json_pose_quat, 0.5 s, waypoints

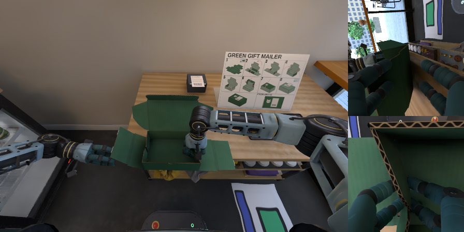R 386 -87 817, -6 0 -100, 2 100 0, 0, tips 19 -6 130, 19 8 125, -19 6 129, -19 -8 129. L 341 244 860, -5 -92 -39, 14 38 -92, 40, tips 19 28 131, 19 -28 131, -19 -27 131, -19 28 131. Base. Head 0 50. Camera 127 1 1379, 64 0 -77, 0 -100 0
{"right": {"position": [0.386, -0.087, 0.817], "rotation": [0.032, -0.010, -0.999, 0.002], "gripper": 0.000, "thumb": [0.019, -0.006, 0.130], "index": [0.019, 0.008, 0.125], "middle": [-0.019, 0.006, 0.129], "ring": [-0.019, -0.008, 0.129]}, "left": {"position": [0.341, 0.244, 0.860], "rotation": [0.018, 0.071, 0.829, -0.554], "gripper": 0.040, "thumb": [0.019, 0.028, 0.131], "index": [0.019, -0.028, 0.131], "middle": [-0.019, -0.027, 0.131], "ring": [-0.019, 0.028, 0.131]}, "base": [0.000, 0.000, 0.000], "head": [-0.001, 0.873]}

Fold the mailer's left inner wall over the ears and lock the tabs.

{"right": {"position": [0.387, -0.087, 0.810], "rotation": [0.038, -0.009, -0.999, -0.001], "thumb": [0.020, 0.003, 0.126], "index": [0.019, 0.001, 0.122], "middle": [-0.019, -0.003, 0.124], "ring": [-0.019, 0.001, 0.126]}, "left": {"position": [0.377, 0.147, 0.897], "rotation": [-0.005, 0.010, 0.858, -0.513], "middle": [-0.019, -0.029, 0.131]}, "head": [0.000, 0.871]}
